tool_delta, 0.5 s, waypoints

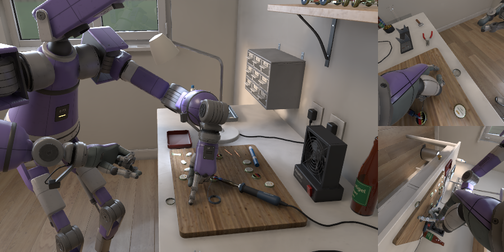R -147 429 678, 90 37 -24, 22 10 97, 0, tips 15 37 124, 16 56 126, 6 44 74, -10 41 66. L 7 516 771, -28 90 33, -8 -36 93, 0, tips 33 -78 95, 32 -131 109, 6 -40 64, -10 -38 59. Camera 1316, 0 40 92, 100 1 0

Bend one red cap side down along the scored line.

R551493516496511486501t500500500i500500500m500500500r500500500 L497500512492500498500t500500500i491525513r500500501
